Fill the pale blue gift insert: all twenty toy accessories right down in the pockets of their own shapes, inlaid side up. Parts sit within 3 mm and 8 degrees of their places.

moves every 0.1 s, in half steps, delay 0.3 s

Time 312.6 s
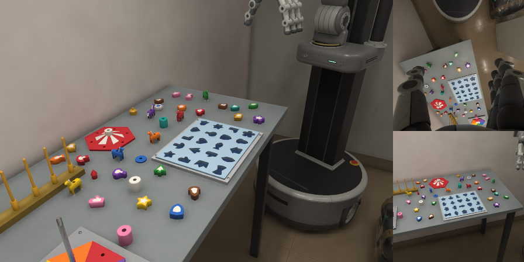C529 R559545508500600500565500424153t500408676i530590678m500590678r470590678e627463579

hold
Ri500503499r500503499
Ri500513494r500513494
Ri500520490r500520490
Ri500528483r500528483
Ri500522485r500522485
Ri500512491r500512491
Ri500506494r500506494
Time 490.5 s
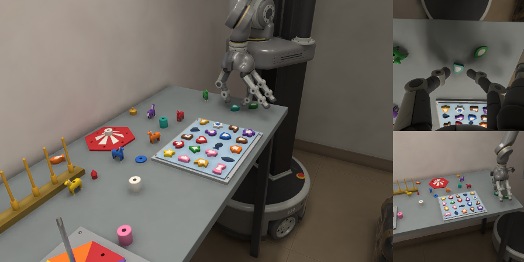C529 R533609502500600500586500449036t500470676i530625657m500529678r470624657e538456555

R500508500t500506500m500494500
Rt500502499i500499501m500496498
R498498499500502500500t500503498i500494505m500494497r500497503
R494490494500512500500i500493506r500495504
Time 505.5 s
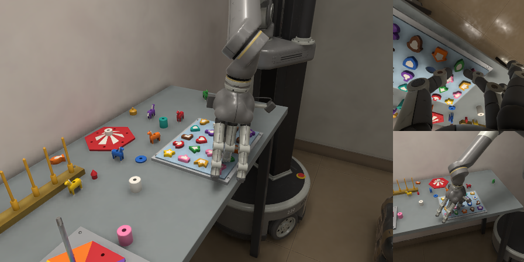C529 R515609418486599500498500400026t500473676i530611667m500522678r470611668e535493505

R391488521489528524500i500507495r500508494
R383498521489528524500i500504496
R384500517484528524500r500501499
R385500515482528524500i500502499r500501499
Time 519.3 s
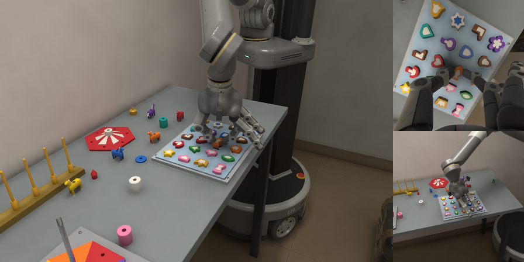C529 R514609435502597524600500491016t500479676i530617664m500518678r470611668e514503509

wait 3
Rt500502499m500498499
R500500500t500501500m500499500
R500498500t500498500m500501500
R502494501498502499500t500497500m500503500
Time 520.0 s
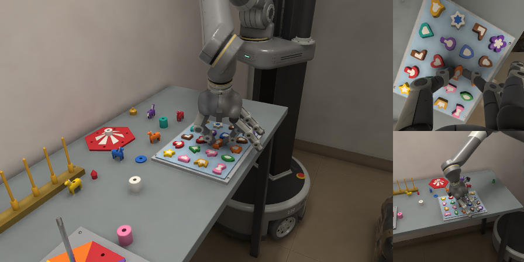C529 R514610435502597524600500491016t500479676i530617664m500518678r470611668e514503508

R509478497496508501500t500495500m500504500
R517460491491514503500t500492500i500502498m500508500r500504497
R531444482484522505500t500485500i500505496m500515500r500509494
R542440479479530506500t500486500i500506495m500515500r500511492
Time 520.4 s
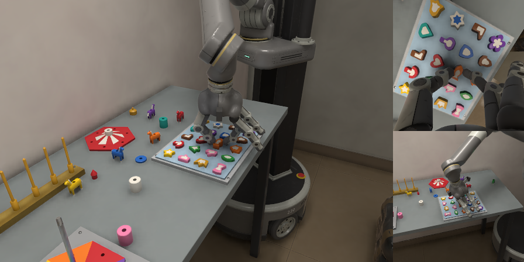C529 R514609435502597524599500489021t500477676i530617664m500520678r470611668e513503509

R544446478477532506500i500505495r500509493
R539460481480528504500i500503497r500505496
R529472486485522502500i500502498r500503497
R520482489489514501500i500503497r500502498
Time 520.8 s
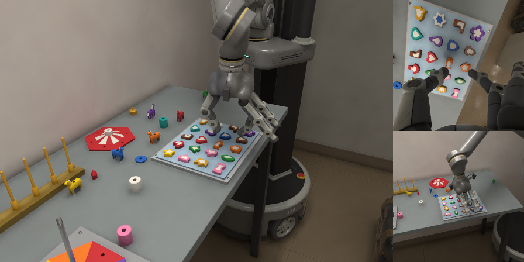C529 R522597430501599510596502471048t500463676i530622660m500535678r470620661e516493514

R510492495r500503497
Ri500505496r500504496
Ri500503497
hold
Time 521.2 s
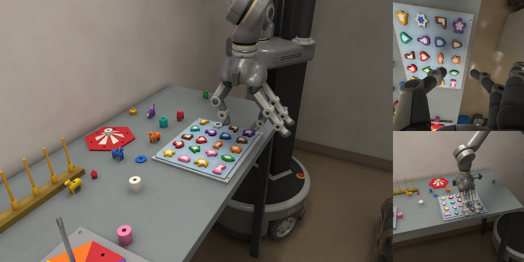C529 R527592427500600500590500457055t500460676i530620661m500538678r470622660e519486518

Ri500505496r500504496
Ri500503497
hold
Ri500505496r500505496
Ri500503497
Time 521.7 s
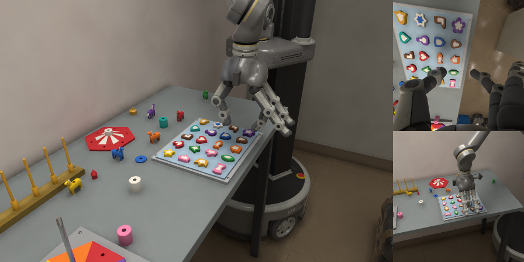C529 R528592427500600500590500457055t500460676i530620661m500538678r470622660e519486518

Rr500503497
Ri500505496
Ri500503497r500499500
hold
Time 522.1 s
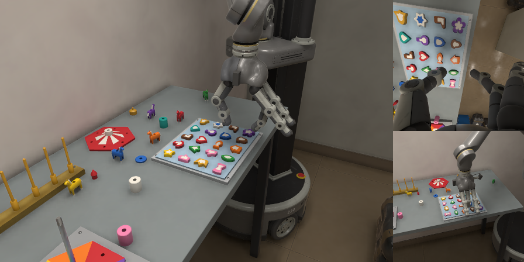C529 R528592427500600500590500457055t500460676i530621660m500538678r470624657e519486518

Ri500505496
Ri500503497r500501500
Rr500500501
Ri500505496r500500501
